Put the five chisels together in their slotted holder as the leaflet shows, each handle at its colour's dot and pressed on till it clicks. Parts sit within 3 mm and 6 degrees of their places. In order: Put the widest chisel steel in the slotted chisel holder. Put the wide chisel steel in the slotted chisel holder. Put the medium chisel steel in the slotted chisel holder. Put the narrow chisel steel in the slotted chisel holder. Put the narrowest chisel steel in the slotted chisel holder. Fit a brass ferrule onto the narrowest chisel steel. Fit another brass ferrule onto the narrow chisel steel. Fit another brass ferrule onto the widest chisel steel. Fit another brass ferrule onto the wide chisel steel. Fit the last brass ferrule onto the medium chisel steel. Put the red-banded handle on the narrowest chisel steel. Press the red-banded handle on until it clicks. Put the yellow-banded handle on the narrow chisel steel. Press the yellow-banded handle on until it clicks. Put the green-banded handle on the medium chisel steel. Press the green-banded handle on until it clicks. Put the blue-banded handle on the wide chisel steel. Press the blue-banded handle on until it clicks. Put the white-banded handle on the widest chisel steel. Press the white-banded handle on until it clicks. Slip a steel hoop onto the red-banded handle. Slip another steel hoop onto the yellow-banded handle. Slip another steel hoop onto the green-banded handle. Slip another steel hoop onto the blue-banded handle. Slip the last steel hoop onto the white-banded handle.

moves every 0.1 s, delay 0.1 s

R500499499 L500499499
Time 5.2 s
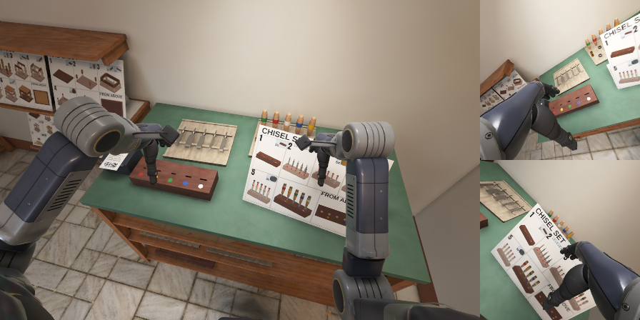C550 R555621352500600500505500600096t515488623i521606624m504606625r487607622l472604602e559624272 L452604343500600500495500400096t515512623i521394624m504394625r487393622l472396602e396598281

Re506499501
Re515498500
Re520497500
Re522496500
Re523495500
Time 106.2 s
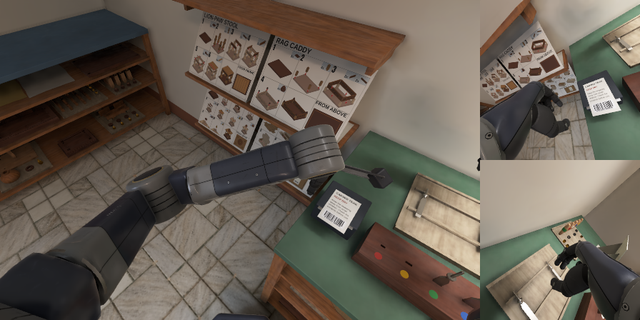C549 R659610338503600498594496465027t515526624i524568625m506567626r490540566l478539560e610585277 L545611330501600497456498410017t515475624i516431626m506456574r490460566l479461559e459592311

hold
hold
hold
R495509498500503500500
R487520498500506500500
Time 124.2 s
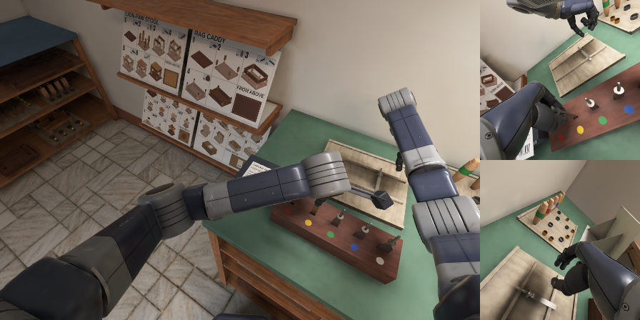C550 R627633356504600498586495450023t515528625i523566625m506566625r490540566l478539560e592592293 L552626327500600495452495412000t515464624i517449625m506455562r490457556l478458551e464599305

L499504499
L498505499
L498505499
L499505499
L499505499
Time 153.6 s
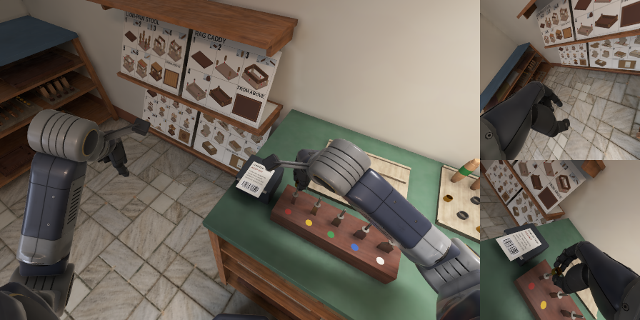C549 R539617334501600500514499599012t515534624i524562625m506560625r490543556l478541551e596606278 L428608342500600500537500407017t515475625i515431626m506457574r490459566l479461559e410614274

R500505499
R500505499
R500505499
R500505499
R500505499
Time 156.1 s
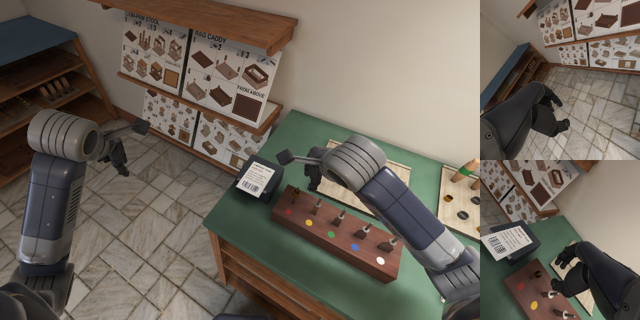C550 R549616336501600501521499598028t515526624i524569625m506568625r490541563l479540557e599606274 L429608342500600500537500407017t515475625i515431626m506457574r490459566l479461559e410614274

R555504508500518502500r500500502e509504476
R555506507500519501500e507504479
R554508507500518501500r500499501e506503481
R554509506500518501500r500499501l501499501e505502484
R554509505500518501500e504501487
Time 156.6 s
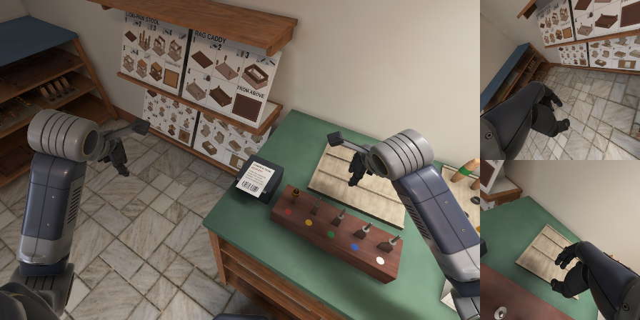C549 R579619341497600501552500585029t514525624i524569625m506569625r490541565l478540559e604608261 L428608342500600500537500407017t515475625i515431626m506457574r490459566l479461559e410614274

R554510505500518500500e504500490
R554511504500518500500e504499493
R553511503500518500500e504498496
R553511503500518500500e504496499
R553512503500517500500e504495501
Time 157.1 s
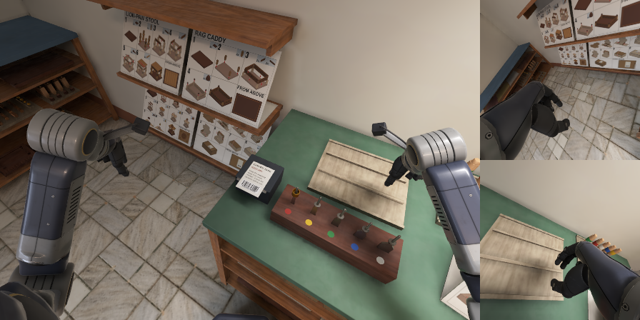C549 R609625343496600502578502563029t514525624i524569625m506569625r490540566l479539560e606607256 L428608342500600500537500407017t515475625i515431626m506457574r490459566l479461559e410614274

R553513502499517499500e504494504
R553513501499518499500e505492507
R552513501500518499500e505491509
R552513501500517498500e505490511
R552514501499517498500e504488514
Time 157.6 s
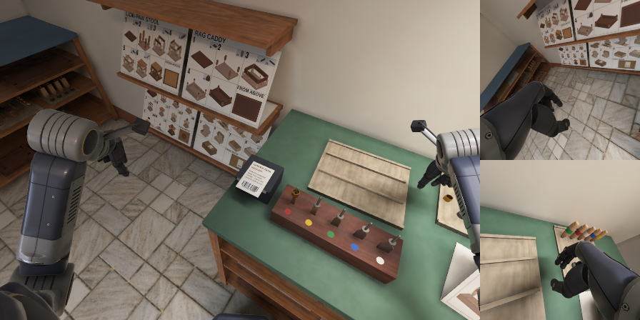C549 R638633344497600501594503533029t514525624i524569625m506569625r490540566l479539560e608603258 L428608342500600500537500407017t515475625i515431626m506457574r490459566l479461559e410614274

R551514500499517498500e504486518
R548514500500516498500e503485519
R538511499500513498500
R526507499500509498500
R512504500
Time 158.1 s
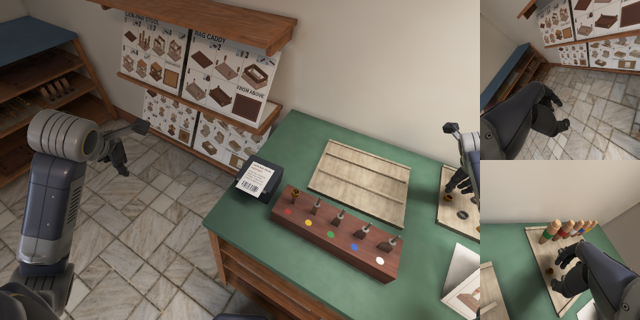C550 R664641344499600499600501505029t514525624i524569625m506569625r490540566l479539560e610596267 L428608342500600500537500407017t515475625i515431626m506457574r490459566l479461559e409614274

R502500500
hold
hold
hold
hold
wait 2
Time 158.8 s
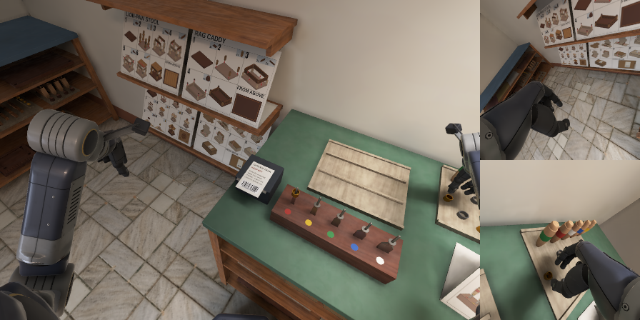C550 R666642344500600500600500504029t514525624i524569625m506569625r490540566l479539560e610595269 L428608342500600500537500407017t515475625i515431626m506457574r490459566l479461559e409614274

hold
R499505499
R499512499
R499517498
R499518498
R499516499
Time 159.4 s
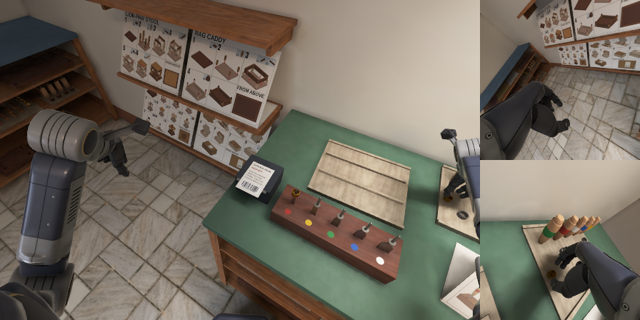C550 R665648344500600500600500504029t514525624i524569625m506569625r490540566l479539560e609597269 L428608342500600500537500407017t515475625i515431626m506457574r490459566l479461559e409614274

R499512499
R500506499
hold
hold
R499498499t501503500i500498500m500496500
Rt501504500i500492500m500495500
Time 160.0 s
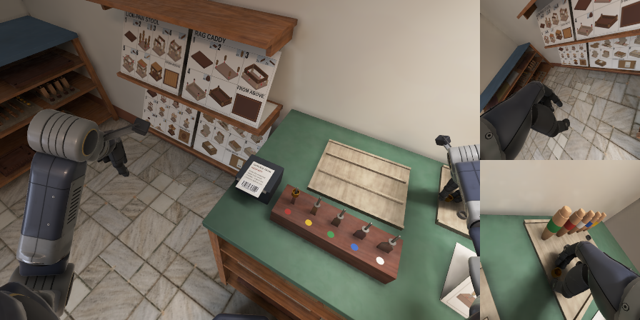C549 R666652344500600500600500504029t514525624i524569625m506569625r490540566l479539560e608598269 L428608342500600500537500407017t515475625i515431626m506457574r490459566l479461559e409614274

Ri500497500
Rt500503500i500497500m500496500
Rt500503500i500497500
Rt500503500
Rt500499500i500501500
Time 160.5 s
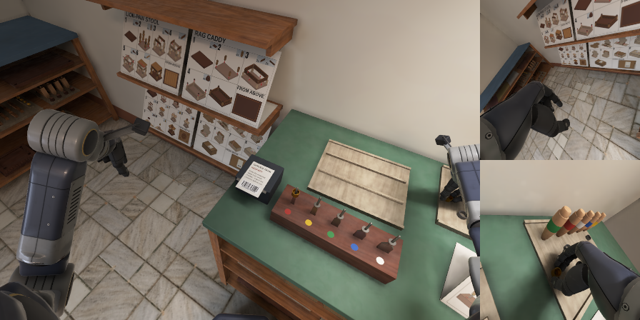C549 R665652344500600500600500504018t515530624i524563625m506562625r490540566l479539560e608598269 L428608342500600500537500407017t515475625i515431626m506457574r490459566l479461559e409614274

Rt500504499i499499500m500497499l500501499
Rt501510497i499496499m500495498r500500497l500500497
Rt501511497m500495498l501500497
Rt500507498r500500497l501500497
Rt500507499r500500497l501501497
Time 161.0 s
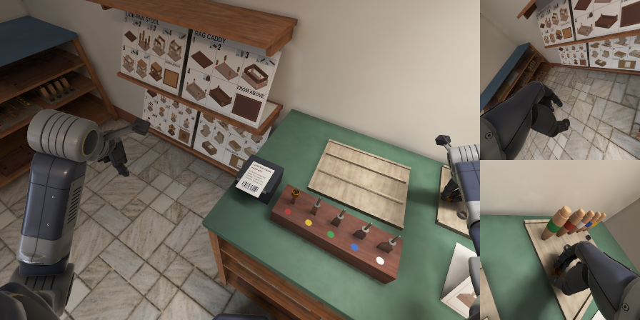C549 R665652344500600500600500504013t516533623i524562625m506559624r490540564l479539557e608598269 L428608342500600500537500407017t515475625i515431626m506457574r490459566l479461559e409614274

R499498499t500508498i499495499
R497491499t500509498m500496499r500500497l500500498
R493484499t501510497i499494498m500495498r500501497l500500498
R479481499500495500500l500500498
R463482498500489500500t501511497i499493498m500494498r500501498l500501498e501511481
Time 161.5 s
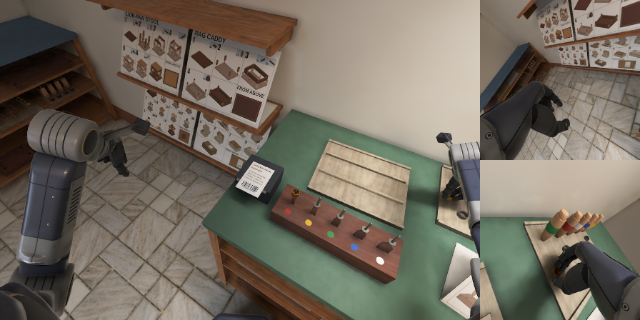C550 R664649344500600500600500504012t515533624i523562625m506559625r490540559l479540554e608598268 L428608342500600500537500407017t515475625i515431626m506457574r490459566l479461559e409614274

R454483497500485500500r500501498
R451483496499483500500t501513496i499492498m500494498
R450483496499482501500t501514496r499501499l500501499
R449483495500481501500r499501499e496509485
R449483494500481501500e497507486
